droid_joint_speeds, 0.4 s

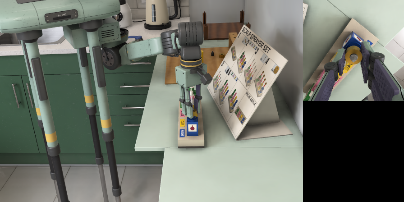R joints 60 108 77 51 -96 -111 148, 266 -633 1022, 0 0 -100, -99 -15 0, 25. Torso joints 604. Base. Camera -245 -1577 1585, 33 83 -44, 91 -40 -7

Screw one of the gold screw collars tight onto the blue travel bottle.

[0.00, 0.00, 0.00, -0.01, 0.00, 0.00, 0.01, 0.69, 0.000, 0.000, 0.000, 0.000]
